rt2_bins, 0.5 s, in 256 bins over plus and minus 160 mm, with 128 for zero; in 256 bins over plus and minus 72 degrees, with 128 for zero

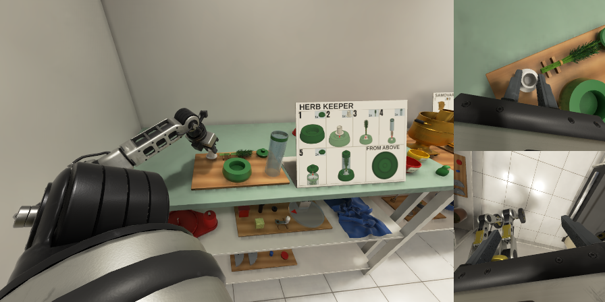R 296 -359 254, 0 0 -100, 0 -100 0, 110. L 357 591 63, 50 24 -83, 43 -90 0, 27. Base. Head 56 33. Camera 90 74 432, 47 70 -55, 83 -56 0

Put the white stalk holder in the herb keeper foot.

0 128 128 128 128 128 128 0 143 70 159 128 128 95 255 128 128 128 128 128
